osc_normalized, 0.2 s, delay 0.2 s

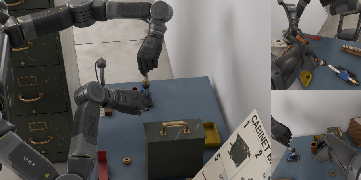R 495 -61 230, 23 68 -70, 95 -32 0, 20, tips 16 29 124, 21 64 126, 4 64 125, -12 59 122, -28 61 110. L 560 106 211, 0 -1 -100, 59 81 -1, 2, tips 14 -35 124, 16 -57 125, 7 -45 63, -10 -43 56, -22 -41 50. Base. Camera 355 -1179 1185, 10 77 -63, 99 -15 -3

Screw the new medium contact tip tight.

[0.000, 0.000, 0.000, 0.000, 0.000, 0.000, 0.90, 0.000, 0.000, 0.000, 0.000, 0.000, 0.000, 0.000, 0.000, 0.000, 0.000, 0.000, 0.000, 0.000, 0.000, 0.000, 0.000, -0.003, 0.000, 0.007, -0.008, 0.447, 0.88, 0.000, 0.012, 0.000, 0.000, -0.014, 0.000, 0.000, 0.000, 0.000, 0.000, 0.000, 0.000, 0.000, 0.000, 0.000, 0.000, 0.000, 0.000]
